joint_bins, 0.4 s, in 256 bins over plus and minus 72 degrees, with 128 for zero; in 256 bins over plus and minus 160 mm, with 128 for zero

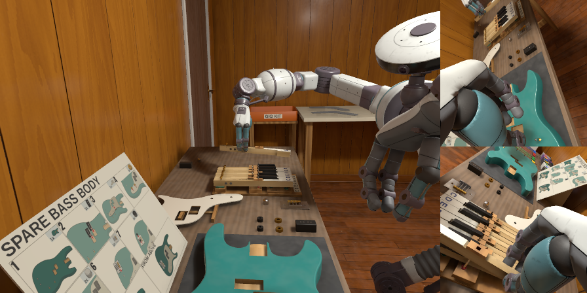R joints -30 119 69 102 132 -63 -59, 705 -250 134, 4 2 -100, 3 100 3, 7, tips 22 43 153, 34 71 154, 9 70 154. L joints -38 67 113 130 121 -89 -49, 382 498 264, 24 25 -94, -40 91 14, 20, tips 21 -38 153, 34 -78 154, 9 -78 155. Torso joints 270. Base. Camera 551 972 490, 19 -94 -28, -98 -19 -4

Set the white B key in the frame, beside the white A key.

122 132 130 126 129 126 121 0 128 128 128 128 128 128 128 128 128 128 128 128 128 128 128 128 43 128 128 128 128 128 128 128 128 128 128 128 128 128
